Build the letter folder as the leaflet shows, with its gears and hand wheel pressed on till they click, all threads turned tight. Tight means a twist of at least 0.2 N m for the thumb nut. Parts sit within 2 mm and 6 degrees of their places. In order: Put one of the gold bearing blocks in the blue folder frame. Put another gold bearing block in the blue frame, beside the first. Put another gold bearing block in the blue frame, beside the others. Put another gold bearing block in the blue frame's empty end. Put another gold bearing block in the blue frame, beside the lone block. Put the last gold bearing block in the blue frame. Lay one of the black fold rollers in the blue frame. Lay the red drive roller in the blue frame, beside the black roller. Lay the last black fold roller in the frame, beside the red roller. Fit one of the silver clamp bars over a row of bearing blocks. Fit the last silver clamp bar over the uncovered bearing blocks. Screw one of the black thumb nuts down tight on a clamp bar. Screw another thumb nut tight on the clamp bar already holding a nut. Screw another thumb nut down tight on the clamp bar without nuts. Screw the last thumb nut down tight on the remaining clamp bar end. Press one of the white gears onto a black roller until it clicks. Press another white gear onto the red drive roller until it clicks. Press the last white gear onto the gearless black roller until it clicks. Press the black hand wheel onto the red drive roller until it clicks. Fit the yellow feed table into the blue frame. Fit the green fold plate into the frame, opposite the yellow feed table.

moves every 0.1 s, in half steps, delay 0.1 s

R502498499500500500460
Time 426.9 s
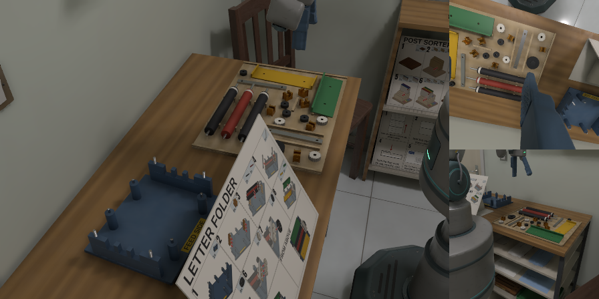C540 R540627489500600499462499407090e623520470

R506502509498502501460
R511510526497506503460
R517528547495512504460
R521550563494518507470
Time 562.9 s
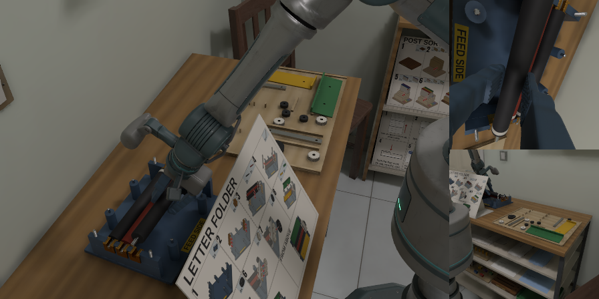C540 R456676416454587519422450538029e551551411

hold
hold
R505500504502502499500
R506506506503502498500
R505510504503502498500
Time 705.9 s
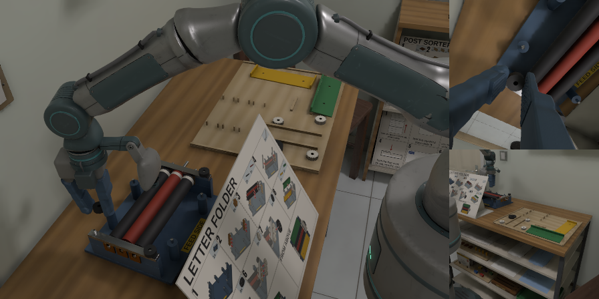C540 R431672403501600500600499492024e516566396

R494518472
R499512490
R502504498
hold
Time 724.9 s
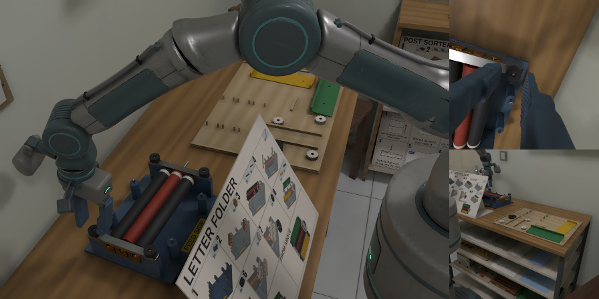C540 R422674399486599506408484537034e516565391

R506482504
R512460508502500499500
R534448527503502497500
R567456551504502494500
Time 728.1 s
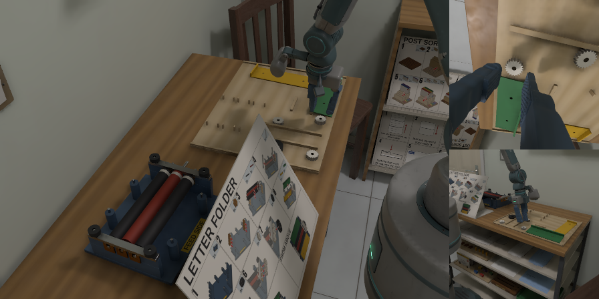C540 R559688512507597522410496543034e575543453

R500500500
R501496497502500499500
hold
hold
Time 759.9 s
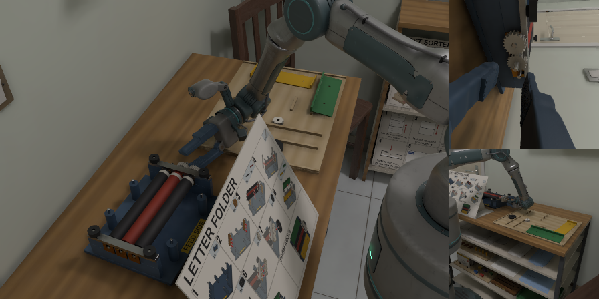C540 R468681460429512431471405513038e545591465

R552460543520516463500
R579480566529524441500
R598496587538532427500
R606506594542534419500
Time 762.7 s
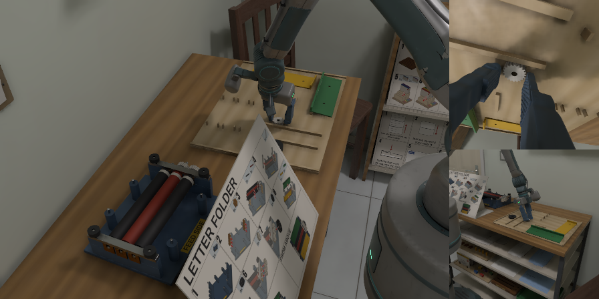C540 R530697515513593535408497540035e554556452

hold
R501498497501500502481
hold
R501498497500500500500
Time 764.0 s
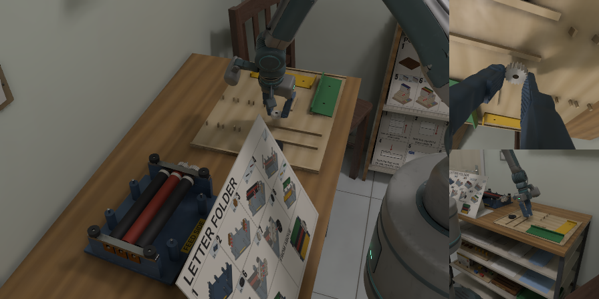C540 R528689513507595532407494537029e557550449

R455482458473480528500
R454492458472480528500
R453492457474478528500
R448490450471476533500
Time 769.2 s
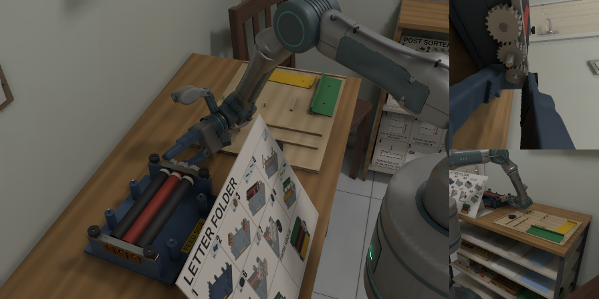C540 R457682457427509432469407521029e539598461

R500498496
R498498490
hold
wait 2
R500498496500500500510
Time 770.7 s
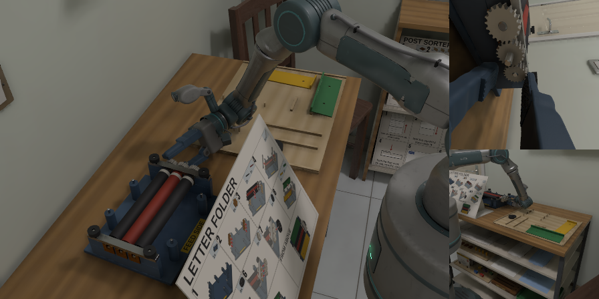C540 R457682458427509432469407521039e539597462

R516498531
hold
hold
R500496496
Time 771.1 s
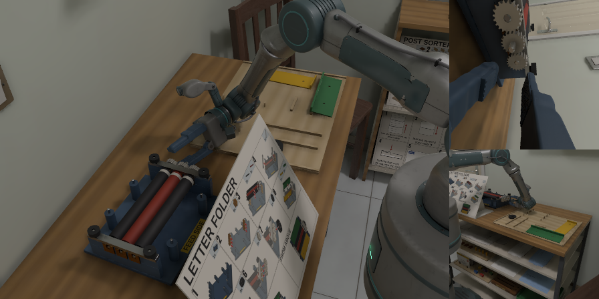C540 R460682463427509432469407521039e542599464

hold
hold
hold
R511478501504500493523
R524462506506502483500
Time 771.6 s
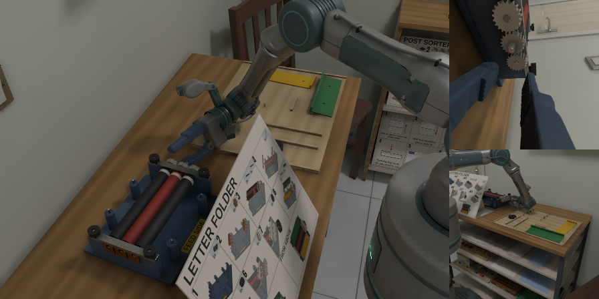C540 R460681463428510432468408521039e542597464

R558460518515506461500
R591480528523510438500
R615492540529514421500
R627504544533518416500
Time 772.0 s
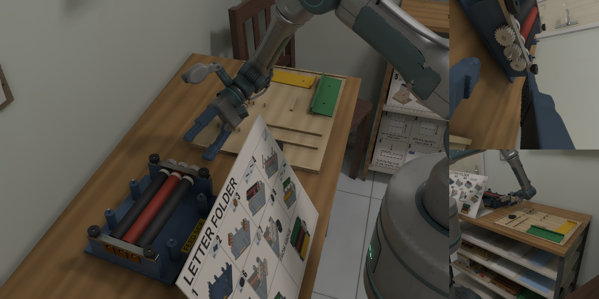C540 R473676468431539438442419514062e549578463

R632508548536522416500
R634508548537524421500
R631510549537526424500
R622516547537526432500
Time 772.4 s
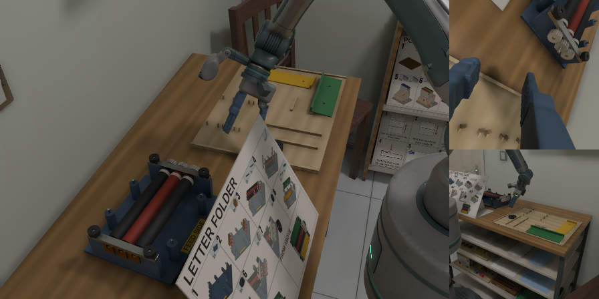C540 R499678477457582461410459513062e559553454

R599528538535524441500
R573540528532520453500
R542546516524514467500
R520542508518508478500
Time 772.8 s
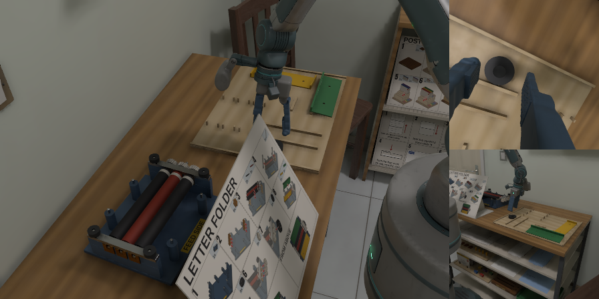C540 R517685484487598485403491523062e561546447

R509526502509504487500
hold
hold
hold
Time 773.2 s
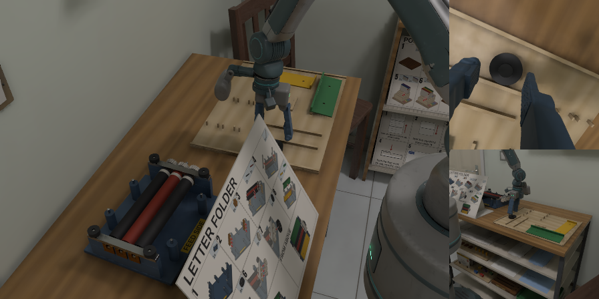C540 R519690485494599491403497525062e557548447

hold
R499500496
R500506494
R500518494
R501530496
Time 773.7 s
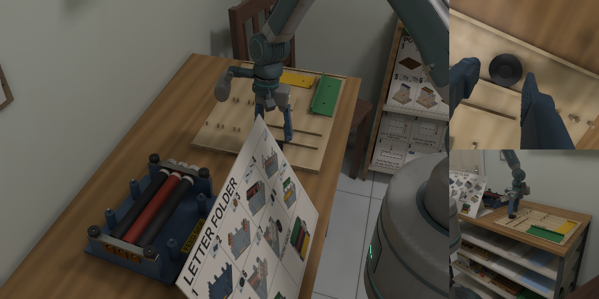C540 R519691484494599491403497525062e557549447

R501536498
R501532498
R501518498
R501506498
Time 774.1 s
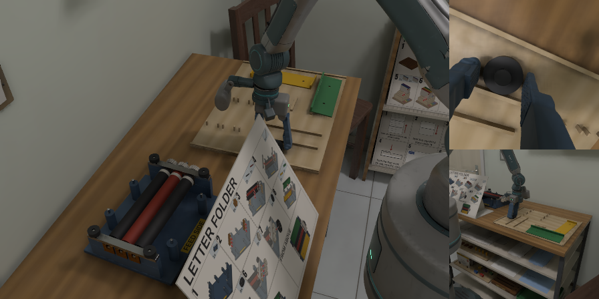C540 R519699484494599491403497525062e554554450

hold
hold
R501498498500500500481
hold
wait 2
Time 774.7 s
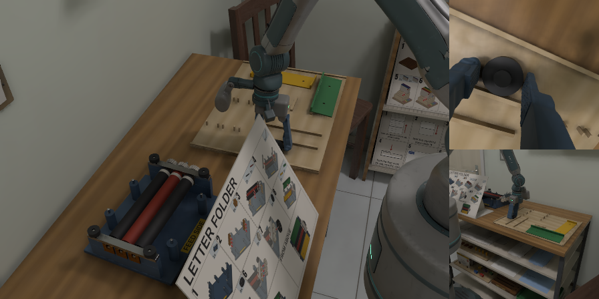C540 R519699484494599491403497525060e554554450

hold
hold
R501486498
R501464498
R499436498495494503500
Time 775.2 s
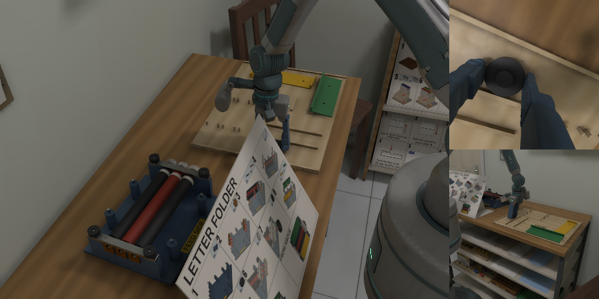C540 R519698484494599491403497525055e554553450

R501414496487484507500
R486410487478470518500
R464420475466452532500
R442446462456438545500
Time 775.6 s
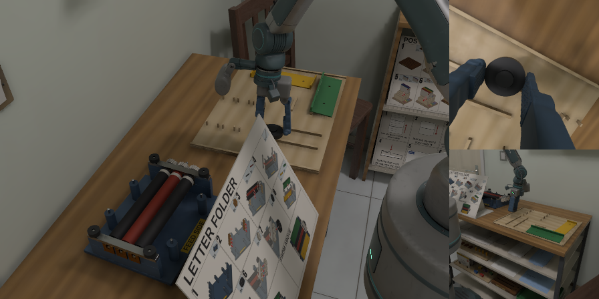C540 R518683483490598483401493515055e560546447

R429472456451434555500
R425488453452436561500
R425492455454440567500
R429490455459446573500
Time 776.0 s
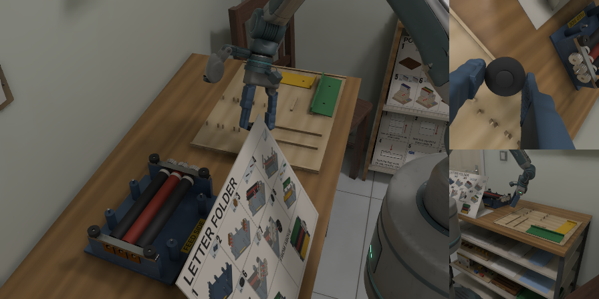C540 R503675475473578443415453477055e557560458

R432490457461454579500
R434488458462460583500
R437488460462466586500
R440490461462472584500
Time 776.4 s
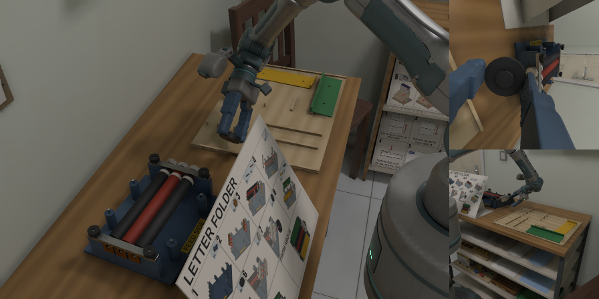C540 R489673467463541417462412473055e551583466

R444494464465476579500
R454504465472480566500
R468514468482488544500
R485514476491494523500
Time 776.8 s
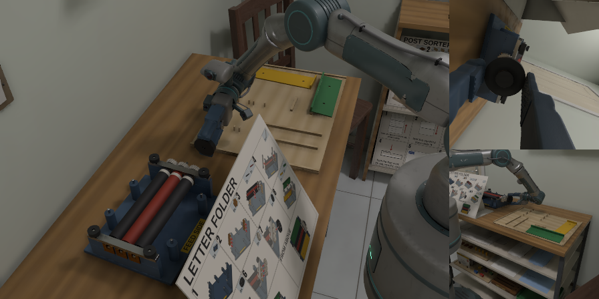C540 R480673462466507406509401489055e544603467

R495506489495498508500
hold
R501498497
hold
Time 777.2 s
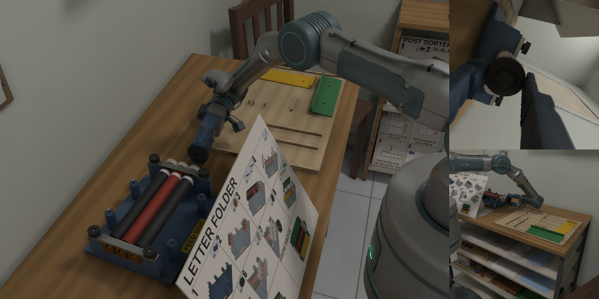C540 R478675459468499405519402494055e542611466

hold
hold
R487508494
R472516489503502501500
R468516483
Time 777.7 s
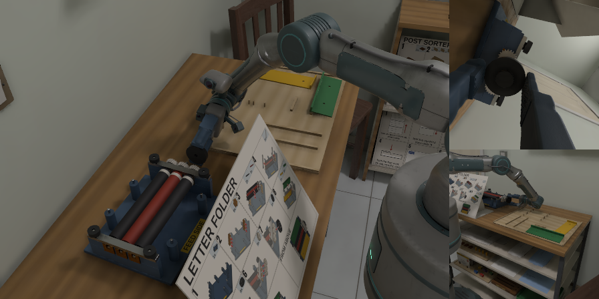C540 R475677459468500405519402494055e541614465

R477508482
R489502486
hold
hold
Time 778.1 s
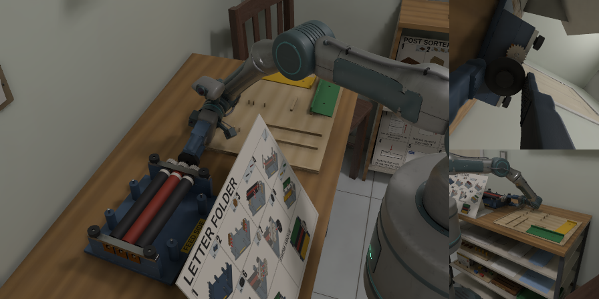C540 R471678456467500406519402493055e539615463

hold
R500496493
R498496489
R496496486
R497498488
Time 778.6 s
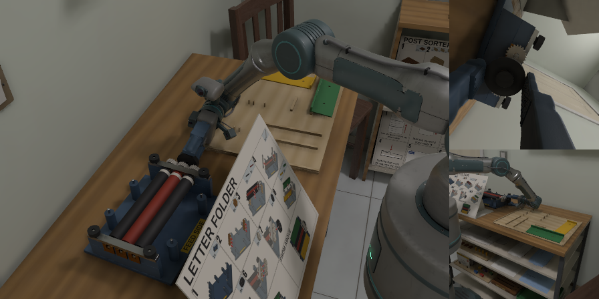C540 R471678455467500406519402493055e539614463

R499498491
hold
hold
R498496489
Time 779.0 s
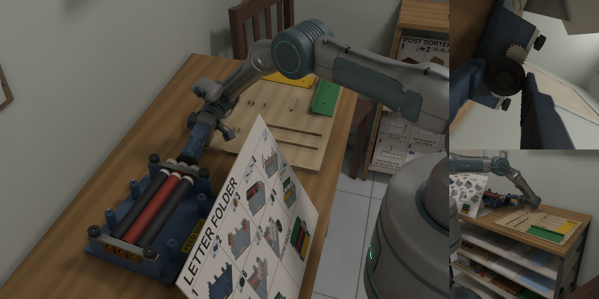C540 R470678454467500406519402493055e538614463

R495496482
R494496480
R495498484
R497498488
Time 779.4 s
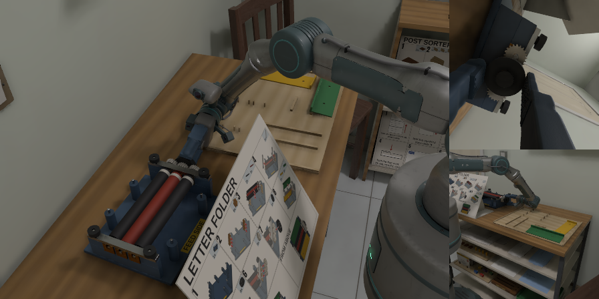C540 R470678452467500406519402493055e537612462

hold
R501498494
R503498501
R506498506
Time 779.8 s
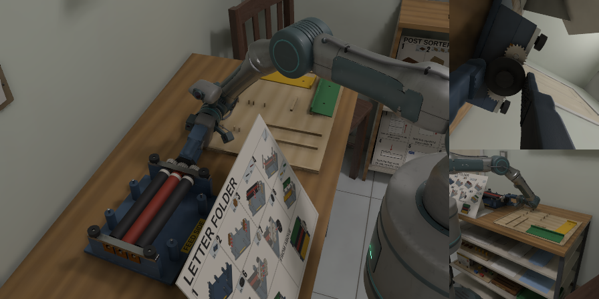C540 R470678452467500406520402493055e537613462

R506498510
hold
R505498504
hold
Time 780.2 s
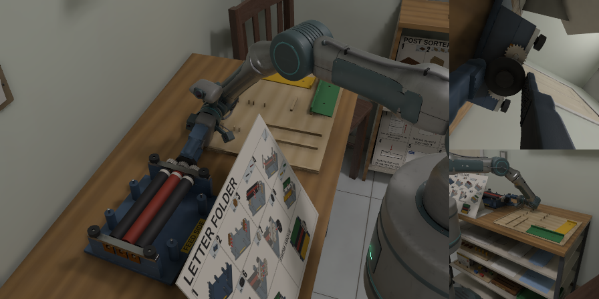C540 R470678453467499405520402494055e538614462

hold
R501498497
R499498491
hold
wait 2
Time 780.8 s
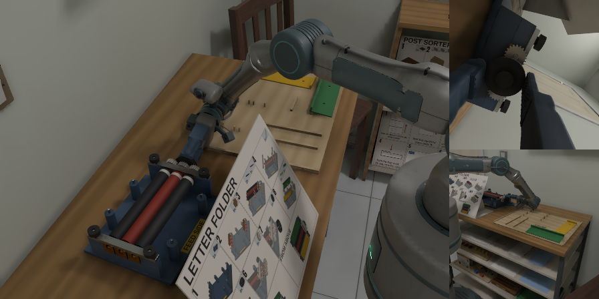C540 R470678453467499406520402494055e538613462

R498498494
hold
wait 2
R500498496502500499510
R500498496502500499509
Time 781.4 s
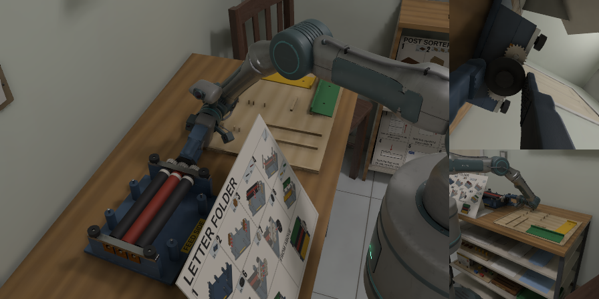C540 R470678453467499406520402494055e538614462

hold
hold
hold
R502496496
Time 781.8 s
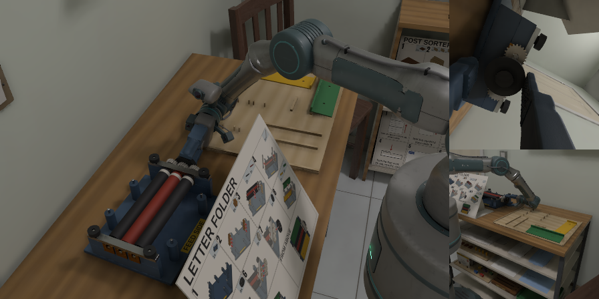C540 R470678452467500406519402494064e538613462

hold
R506494506
R512494519
R518496531
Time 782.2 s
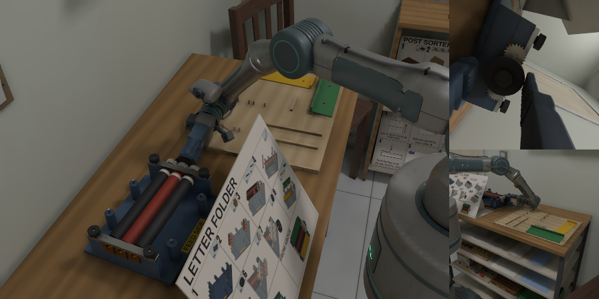C540 R470678453467500406519402493064e538613462

R520496535
R514496522
hold
hold
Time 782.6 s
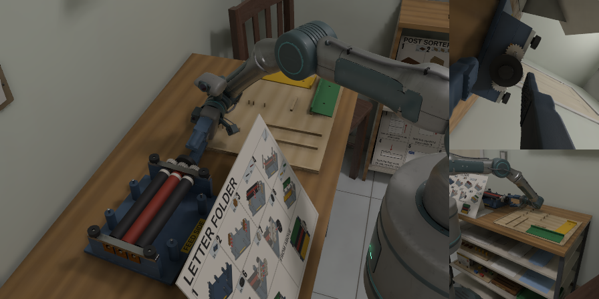C540 R473677459467500406519402493064e541616465

hold
hold
R503486501506506487462
R503478508513512468500
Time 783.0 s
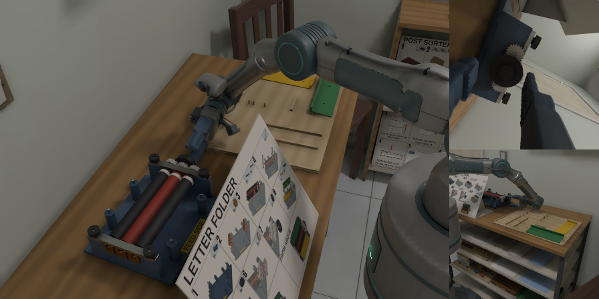C540 R473677459466502406516402492064e541613465

R505478516523520447500
R506496520529528429500
R508504524532534418500
R510508528534538414500
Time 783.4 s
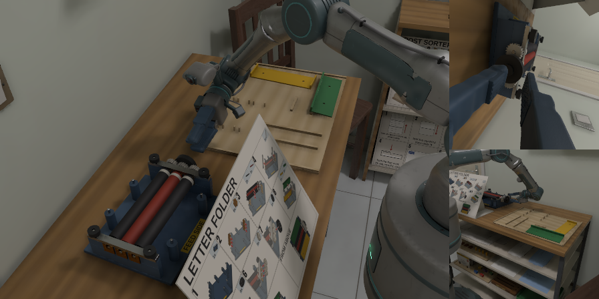C540 R474676464458535416469408477026e544588463

R510508532536544415500
R511506532538550420500
R511504533539558427500
R511504534542564434500
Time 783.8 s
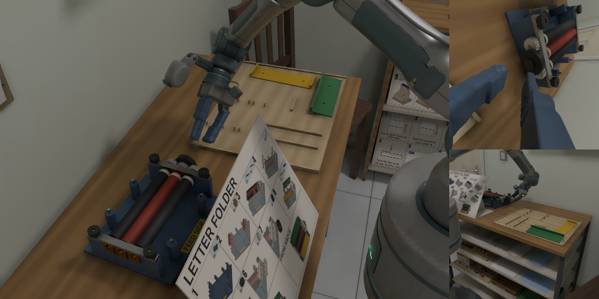C540 R475678469464570438423441478026e545571457

R510502534544572442500
R510500535545574449500
R511498533544570456500
R510498530540564460500
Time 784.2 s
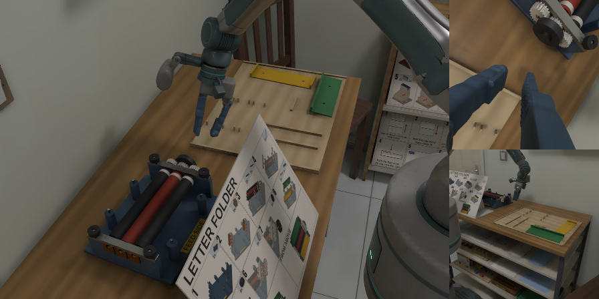C540 R478679477479596482403482517026e545553441

R508498521533552468500
R506500515524538476500
R505500507515520488500
hold
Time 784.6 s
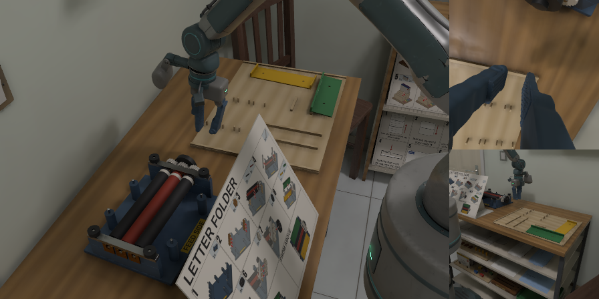C540 R479679481493600501409493541026e541552436

hold
hold
hold
B500498500
B500492500
